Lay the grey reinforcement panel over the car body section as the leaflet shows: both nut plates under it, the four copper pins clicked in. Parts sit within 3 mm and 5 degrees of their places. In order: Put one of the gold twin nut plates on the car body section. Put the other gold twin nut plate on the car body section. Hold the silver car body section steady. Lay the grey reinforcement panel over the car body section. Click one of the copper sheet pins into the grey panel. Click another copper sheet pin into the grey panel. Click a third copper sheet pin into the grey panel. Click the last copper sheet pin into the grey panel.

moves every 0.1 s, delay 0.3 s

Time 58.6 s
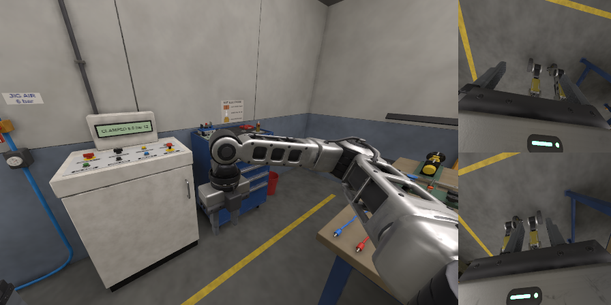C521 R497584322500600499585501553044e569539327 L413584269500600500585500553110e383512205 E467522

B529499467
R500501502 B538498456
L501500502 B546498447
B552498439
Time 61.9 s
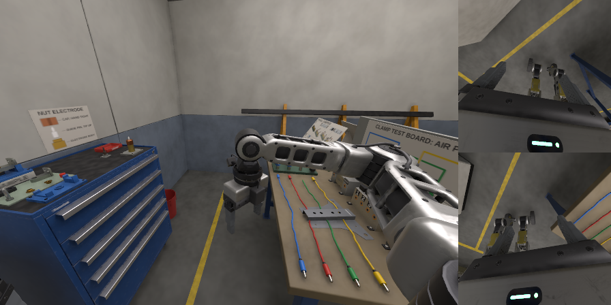C521 R513585329499600499576501565089e584541320 L413584269500600500585500553110e382512206 E467522

R549504522501487500500
R548504522500486500500
R548504522500486499500
R548504522501486499500
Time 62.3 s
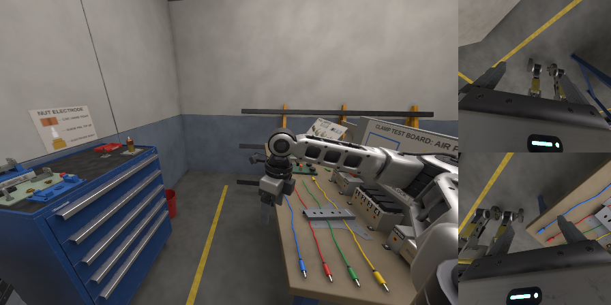C521 R534587338500600499562501579089e599542308 L413584269500600500585500553110e382512206 E467522

R548504522501486500500
R549504522500486500500
R549504522500487499500
R548504522501487499500
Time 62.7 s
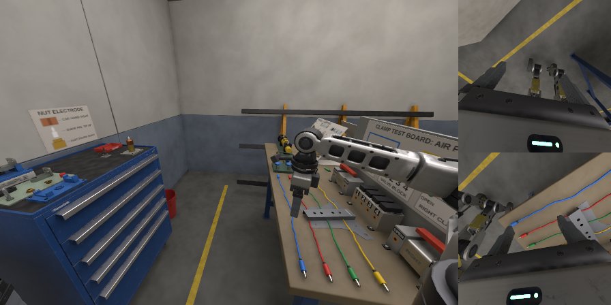C521 R556589348500600500544501590089e607542297 L413584269500600500585500553110e382512206 E467522

R548504522501486500500e502502498
R548504522500486500500e500503502
R546506522500487499500e498502506
R543511520501487499500e495500508
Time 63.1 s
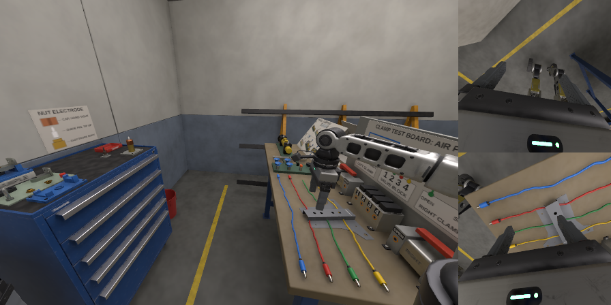C521 R578590357500600500525500597089e610541293 L413584269500600500585500553110e382512206 E467522

R534522516501490500500e495501508
R523531511501493500500e495502508
R512532507e496503506
R504527503
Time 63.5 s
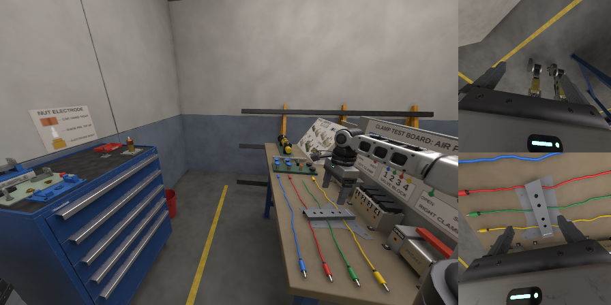C521 R598593366500600500505500600089e609542295 L413583269500600500585500553110e382512206 E467522

R500516500500500499500
hold
hold
hold
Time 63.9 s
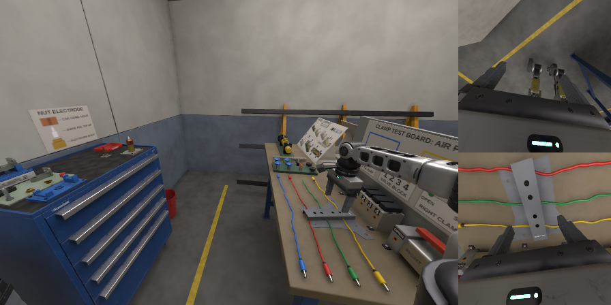C521 R605606369499600500499500600089e607543297 L413583269500600500585500553110e382512206 E467522

hold
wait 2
R499511501
R498521501
R498524501
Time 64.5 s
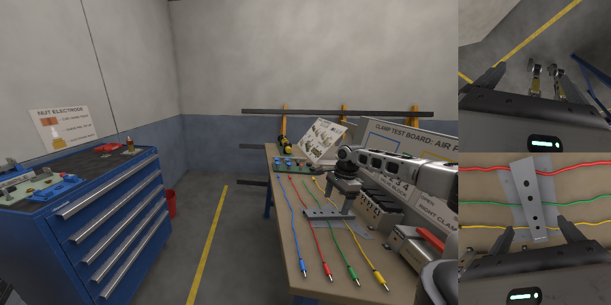C521 R605607369500600500499500600089e607543298 L413583269500600500585500553110e382512206 E467522

R499522501
R500520500
R500516500
R500509500
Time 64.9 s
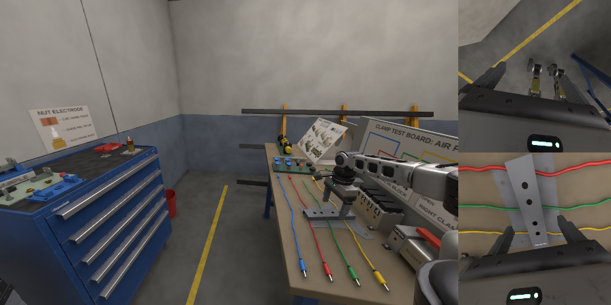C521 R604615369500600500499500600089e606543299 L413583269500600500585500553110e382512206 E467522

hold
hold
hold
R500500500500499500460
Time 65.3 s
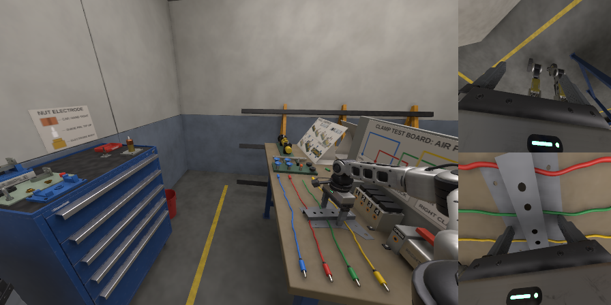C521 R604621369500600500499500600089e605544301 L413583269500600500585500553110e382512206 E467522

R500500500500499500460
R500500500500500500460
R500500500500500500460
R500500500500500500460
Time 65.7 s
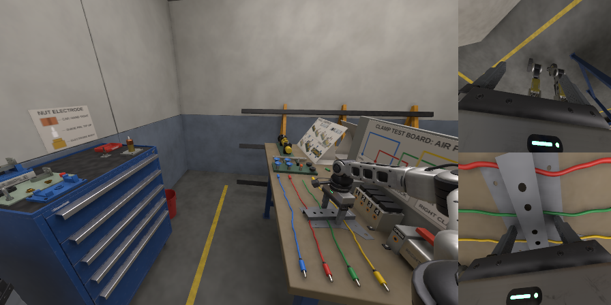C521 R604621369500600500498500600062e605544301 L413583269500600500585500553110e382512206 E467522

R500500501501500500490
R500491501501500500490
R500477501501500500490
R500460500
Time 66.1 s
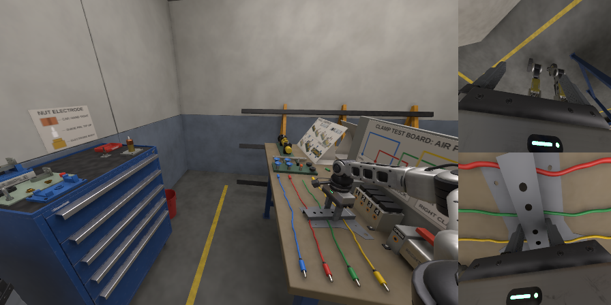C521 R604621369500600500498500600042e605544301 L413583269500600500585500553110e382512206 E467522

R500447499
R497443499500501500500
R493444497500502501500
R483451492500505501500
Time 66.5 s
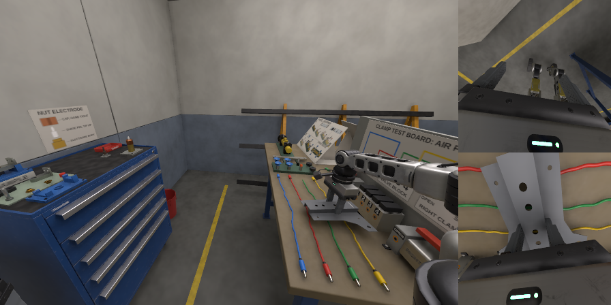C521 R604609369500600500498500600042e606543298 L413583269500600500585500553110e382512206 E467522

R470461486500508500500
R459474482500511500500
R452487479499513500500
R449495477499514500500e501503498 Le500500501
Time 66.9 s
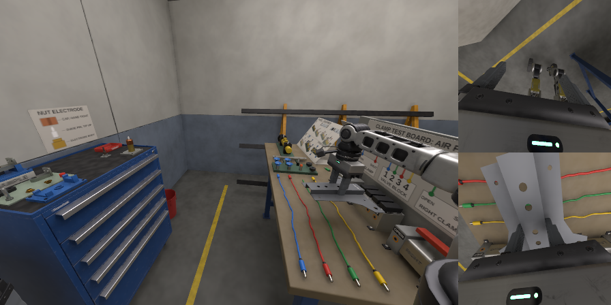C521 R599587367500600501504499600042e608541296 L412583269500600500585500553110e382512206 E467522

R448498476500514501500
R447499476500513501500
R448500476499513501500
R447499477499514501500
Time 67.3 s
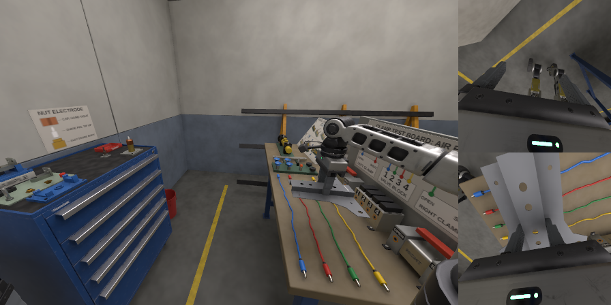C521 R578582358501600501524499597042e609541294 L413583269500600500585500553110e382512206 E467522

R447499476499514501500
R448499476500513500500
R448499476500514501500
R447500476499514501500
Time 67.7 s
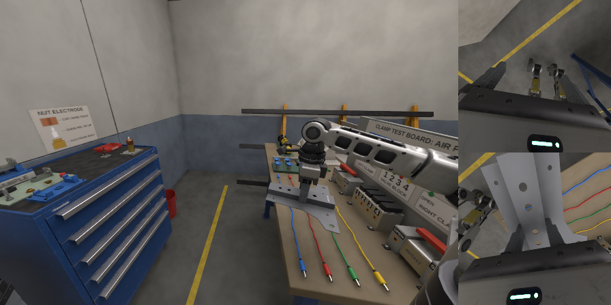C521 R556582348500600501544499590042e607541297 L413583269500600500585500553110e382512206 E467522

R447500476499513501500e473497528 Le500500500
R448499476500513500500
R449498476500514500500
R449499476499514501500
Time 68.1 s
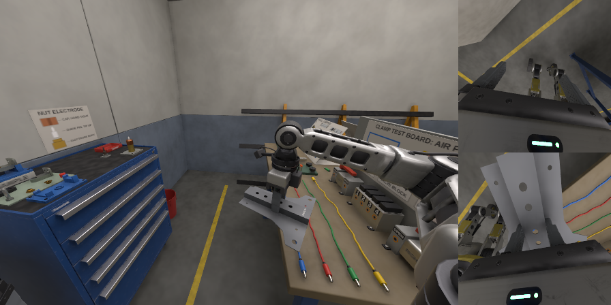C521 R533583338500600500562500579042e599542307 L413583269500600500585500553110e382512206 E467522

R449499477499514501500
R454499479500512500500e458496522
R463499483500509500500e465494515
R476499489500506501500 Le500501500
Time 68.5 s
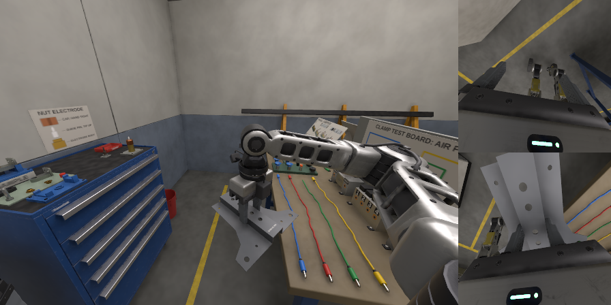C521 R511583328500600500577500564042e584541320 L413583269500600500585500553110e382512206 E467522

R490498495500503501500e491499503
hold
hold
hold
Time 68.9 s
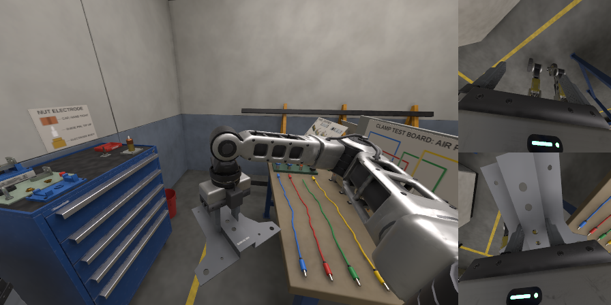C521 R497582322500600501584500554042e569538327 L413583269500600500585500553110e383513205 E467522

hold
E502501
E519510
E548526
E580542
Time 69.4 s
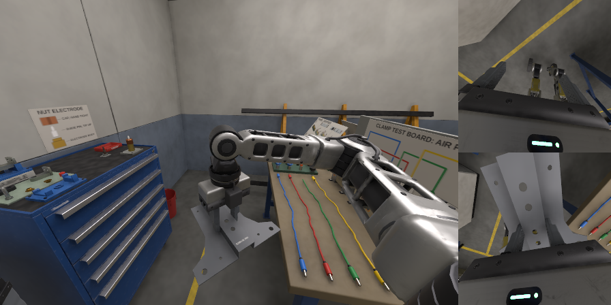C521 R497582322500600500585500553042e568538327 L413582269500600500585500553110e382512205 E467522

E600553
E601554
E582543
E550526
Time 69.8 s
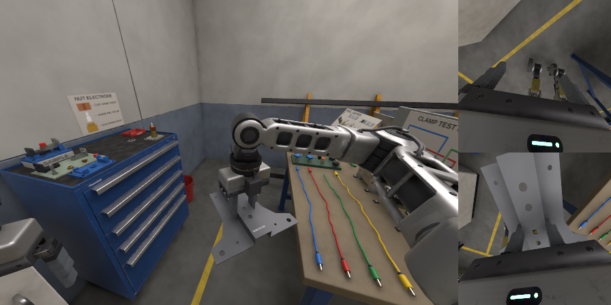C526 R513580321500600501592500539042e584536315 L421580283500600500592500538110e381510225 E477527

hold
hold
hold
hold
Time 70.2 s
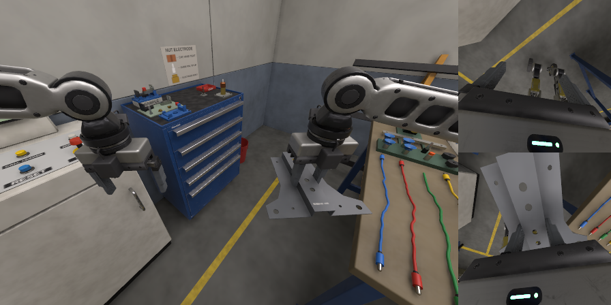C538 R547575310500600500600500502042e611531278 L447575308500600500600500502110e389505269 E498538

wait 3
B499500497
B498500492
B497500487
B496500482
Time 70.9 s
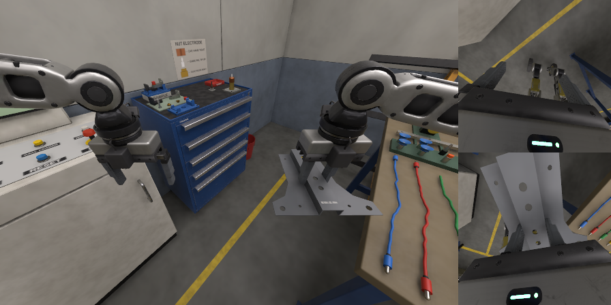C539 R550574309500600500600500499042e612531274 L450575310500600500600500499110e390505272 E500539

B495500477
B494500473
B493500468
B492500463
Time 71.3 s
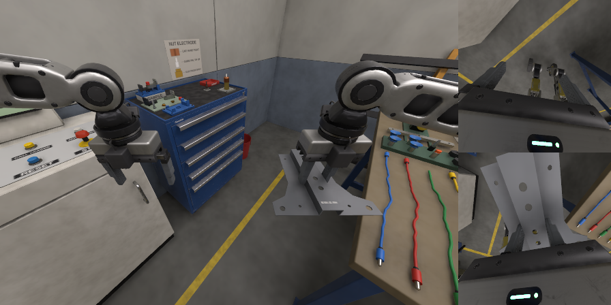C539 R550574309500600500600500499042e612531274 L450575310500600500600500499110e390505272 E500539

L501500500 B491501459
B490501455
R500498499 B490500451
B489500447
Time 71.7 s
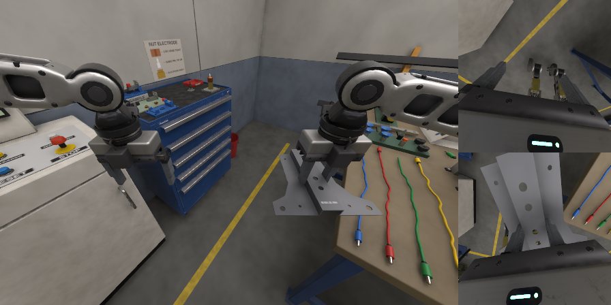C539 R550574309500600500600500499042e612531274 L450575310500600500600500499110e390505272 E500539

B488501443
B487501439
B486501435
B485501432
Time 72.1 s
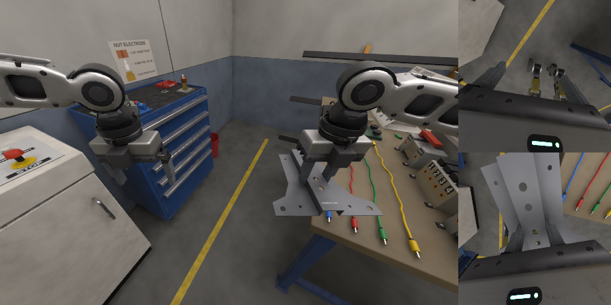C539 R550574308500600500600500499042e612531274 L450575310500600500600500499110e390505272 E500539

B485501430
B484501427
L500500500 B484501425
B483501422
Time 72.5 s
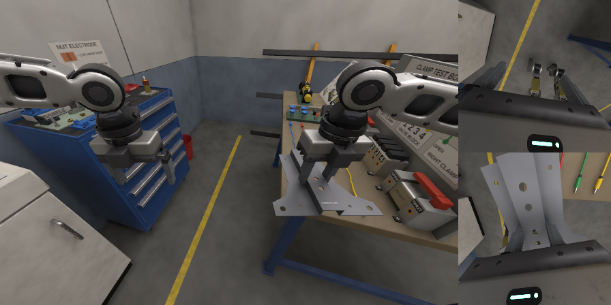C539 R550574308500600500600500499042e612531274 L450575310500600500600500499110e390505272 E500539

B483501420
B483501419
B483502417
B482502416
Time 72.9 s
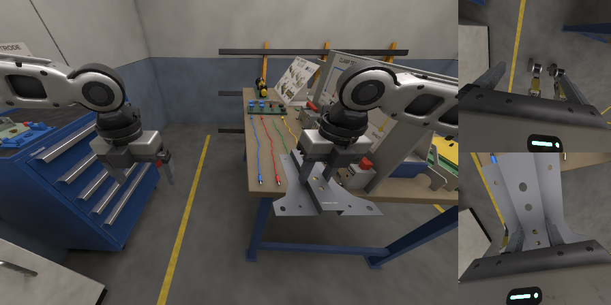C539 R550574308500600501600500499042e612531274 L450575310500600500600500499110e390505273 E500539

R500498499 B481501415
B481501415
B482501414
B482502414
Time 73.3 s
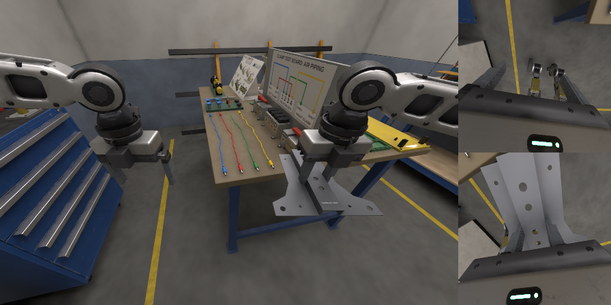C539 R550574308500600500600500499042e613531274 L450575310500600500600500499110e390505272 E500539

L500500500 B482502415
B482501415
B482501416
B482501417
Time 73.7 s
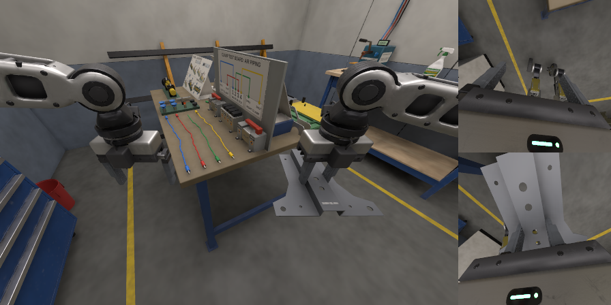C539 R550574308500600501600500499042e613531274 L450575310500600500600500499110e390505272 E500539

B482502418
B483502420
B484501422
B484501425
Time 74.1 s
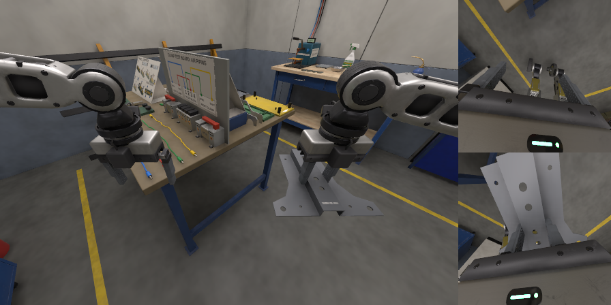C539 R550574308500600501600500499042e613531274 L450575310500600500600500499110e390505273 E500539

B484501427
B485501429
B486501432
R500499501 B486501436
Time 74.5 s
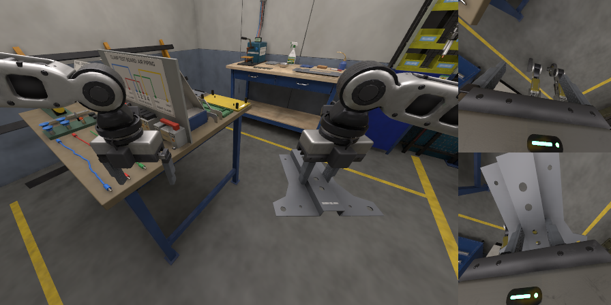C539 R550574308500600501600500499042e613531274 L450575310500600500600500499110e390505273 E500539

L499500500 B487500439
B488500442
B488501446
R499498500 B489501451
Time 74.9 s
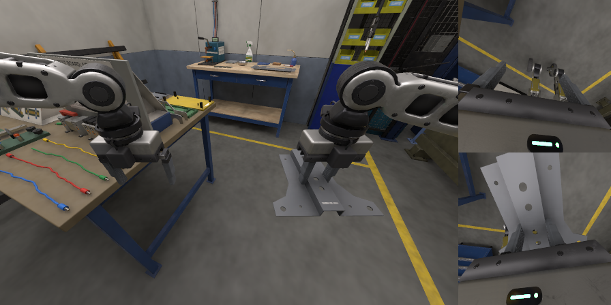C539 R550574308500600501600500499042e613531274 L450575310500600500600500499110e390505273 E500539

B490500455
B491500458
L500500500 B492500463
B493500468
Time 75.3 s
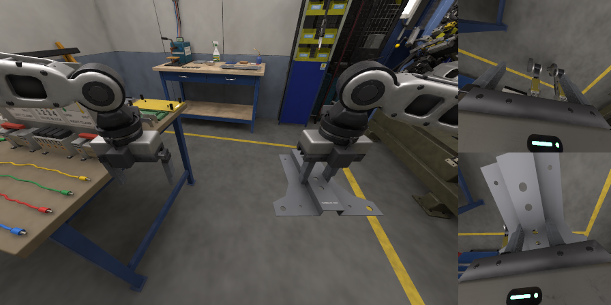C539 R550574308500600501600500499042e613531274 L450575310500600500600500499110e390505273 E500539

L499500499 B494500472
B495500477
B496500482
R499499501 L499500500 B497500487
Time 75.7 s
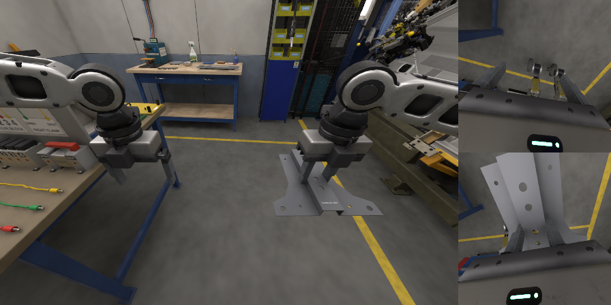C539 R550574308500600501600500499042e613531274 L450575310500600500600500499110e390505273 E500539

B499501491
R499498500
B502500499
B506499500
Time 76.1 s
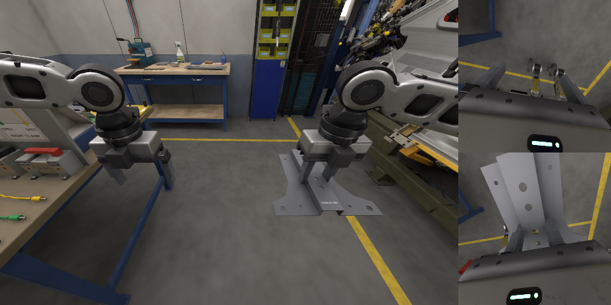C539 R550574309500600501600500499042e612531274 L450575310500600500600500499110e390505272 E500539

B511500500
B516500500
B521500500
B526500500
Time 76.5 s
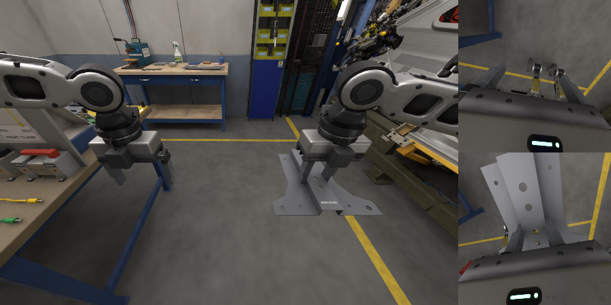C539 R550574309500600501600500499042e612531275 L450575310500600500600500499110e390505273 E500539

B531500500
B535500500
B539500500
R500499500 B543500500
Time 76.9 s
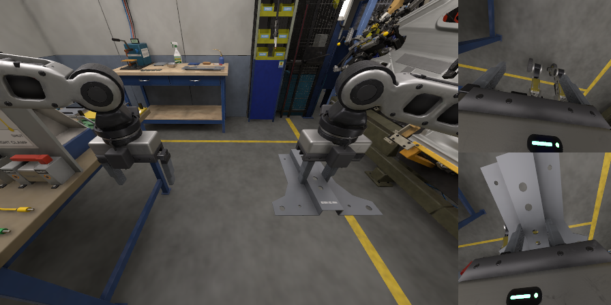C539 R550574309500600501600500499042e612531275 L450575310500600500600500499110e390505273 E500539

B547500500
B550500500
B554500500
B558500500
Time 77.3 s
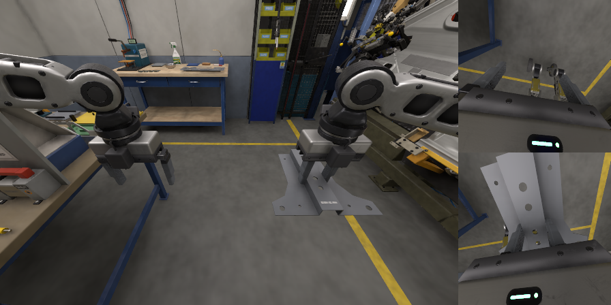C539 R550574309500600501600500499042e612531275 L450575310500600500600500499110e390505273 E500539

B561500500
B563500499
B565500499
B567500500
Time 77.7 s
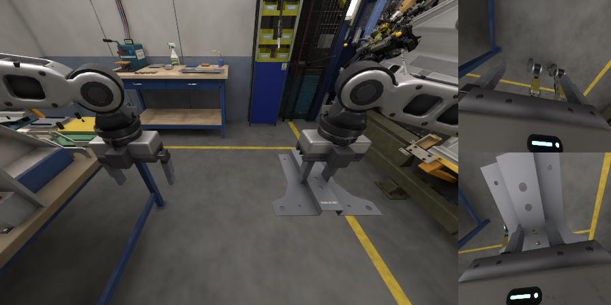C539 R550574309500600501600500499042e612531275 L450575310500600500600500499110e390505273 E500539

B569500500
B571500500
B573500500
B574500500
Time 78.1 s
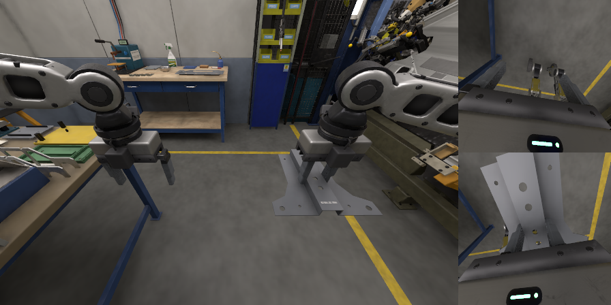C539 R550574309500600501600500499042e612531275 L450575310500600500600500499110e390505272 E500539

B574500500
B574500500
B574500500
B573500499
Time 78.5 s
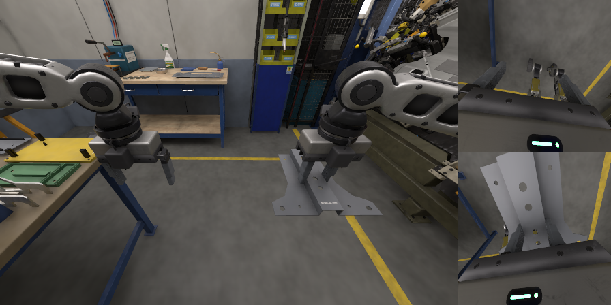C539 R550574309500600500600500499042e612531275 L450575310500600500600500499110e390505272 E500539

B573500499
B572500500
B570500500
B568500500
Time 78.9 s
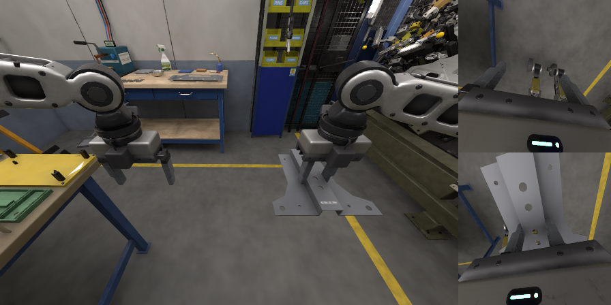C539 R550574309500600500600500499042e612531274 L450575310500600500600500499110e390505272 E500539

B567500500
B565500500
B562500500
B559500500
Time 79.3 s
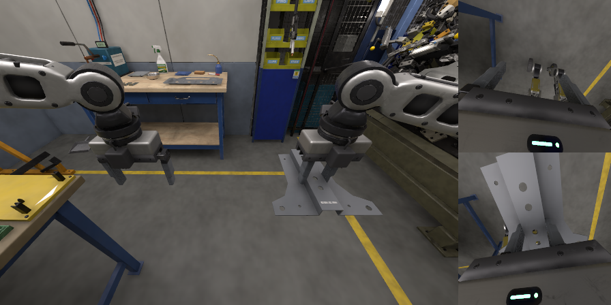C539 R550574309500600500600500499042e612531274 L450575310500600500600500499110e390505272 E500539

B556500500
B553500499
B549500499
B545500500
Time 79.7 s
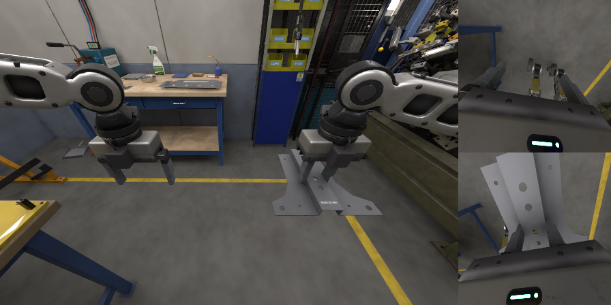C539 R550574309500600500600500499042e612531274 L450575310500600500600500499110e390505272 E500539

B541500500
B537500500
B533500500
B528500500
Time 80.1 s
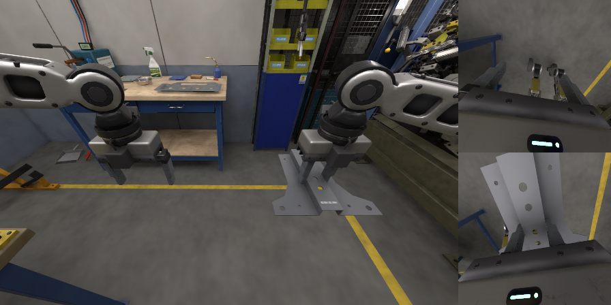C539 R550574309500600500600500499042e612531274 L450575310500600500600500499110e390505272 E500539

B524500500
B519500500
B514500500
B509500500
